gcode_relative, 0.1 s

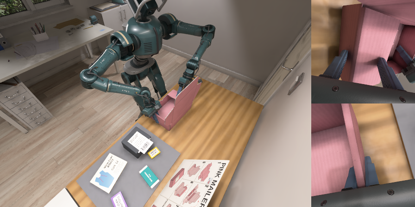R 471 -308 844, 47 4 -88, 8 -100 0, 9. L 460 -82 903, 10 -53 -84, 3 -85 53, 61. Base. Camera 843 -676 1621, -47 45 -76, 70 72 -1

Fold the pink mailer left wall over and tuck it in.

T1 G91 G1 X0.0 Y0.0 Z0.0 A0.0 B0.0 C0.0 S0.2
T2 G91 G1 X-0.2 Y-0.6 Z-1.8 A3.9 B-1.2 C0.4 S56.6
